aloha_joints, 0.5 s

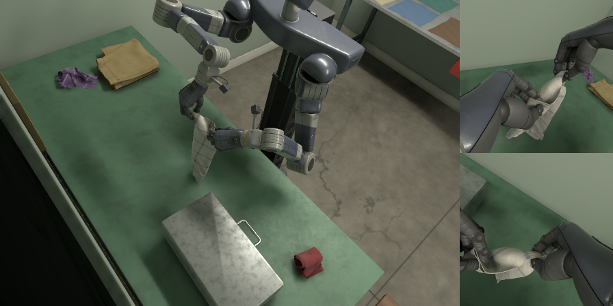R joints 14 110 -85 98 82 -94 92, 446 5 1142, -14 3 -99, 98 -16 -14, 0, tips 14 49 121, 20 58 126, 4 53 123, -13 50 122, -28 53 109. L joints 50 32 -40 116 77 -89 33, 416 93 1122, -21 -79 -58, -96 27 -2, 0, tips 16 -46 121, 20 -58 126, 4 -55 125, -13 -50 122, -28 -53 109. Torso joints 636. Base. Camera 936 664 2041, -43 -40 -80, -77 63 10
[0.879, 0.565, -0.694, 2.025, 1.342, -1.554, 0.570, 0.00, 0.016, -0.046, 0.121, 0.020, -0.058, 0.126, 0.004, -0.055, 0.125, -0.013, -0.050, 0.122, -0.028, -0.053, 0.109, 0.251, 1.925, -1.478, 1.702, 1.428, -1.633, 1.614, 0.00, 0.014, 0.049, 0.121, 0.020, 0.058, 0.126, 0.004, 0.053, 0.123, -0.013, 0.050, 0.122, -0.028, 0.053, 0.109, 0.636, 0.000, 0.000, 0.000]

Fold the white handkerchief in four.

[0.824, 0.731, -0.726, 1.996, 1.298, -1.527, 0.484, 0.00, 0.018, -0.064, 0.112, 0.020, -0.041, 0.119, 0.005, -0.048, 0.122, -0.013, -0.050, 0.122, -0.027, -0.053, 0.109, 0.337, 1.869, -1.422, 1.763, 1.324, -1.539, 1.389, 0.00, 0.019, 0.067, 0.111, 0.020, 0.039, 0.118, 0.004, 0.049, 0.121, -0.013, 0.050, 0.122, -0.028, 0.054, 0.109, 0.636, 0.000, 0.000, 0.000]
